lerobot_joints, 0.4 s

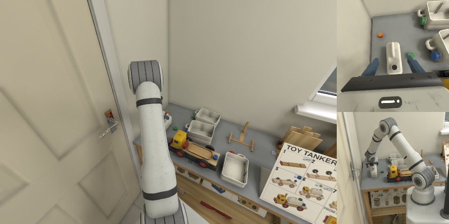R joints 40 41 105 -87 25 -61, 489 -478 883, 11 -63 -77, -99 -17 0, 81. Torso joints 491. Base. Head -51 39. Camera -22 84 1534, 49 -60 -63, -78 -63 0
{"j1.pos": 39.8, "j2.pos": 40.6, "j3.pos": 105.4, "j4.pos": -86.7, "j5.pos": 24.7, "j6.pos": -60.6, "grip.pos": 74, "t1.pos": 490.8, "forward.pos": 0.0, "left.pos": 0.0, "turn_left.pos": 0.0, "pan.pos": -50.9, "tilt.pos": 39.0}

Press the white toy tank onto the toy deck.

{"j1.pos": 41.2, "j2.pos": 45.8, "j3.pos": 103.1, "j4.pos": -94.2, "j5.pos": 23.5, "j6.pos": -53.6, "grip.pos": 64, "t1.pos": 490.8, "forward.pos": 0.0, "left.pos": 0.0, "turn_left.pos": 0.0, "pan.pos": -50.9, "tilt.pos": 39.0}
